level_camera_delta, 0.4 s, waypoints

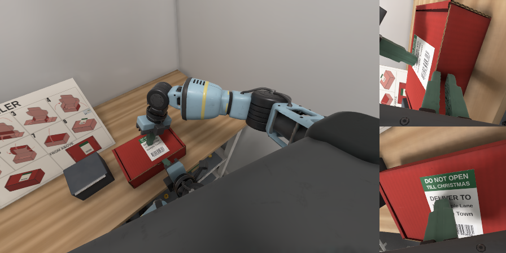R -155 525 336, -31 92 -22, 75 38 54, 0. L -84 545 255, -52 46 72, 28 89 -37, 9. Base. Head -25 52. Camera 614, 0 79 62, 100 0 0

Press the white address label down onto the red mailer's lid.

R521503470499500499501 L499502501500500500501 B500500500 E500500
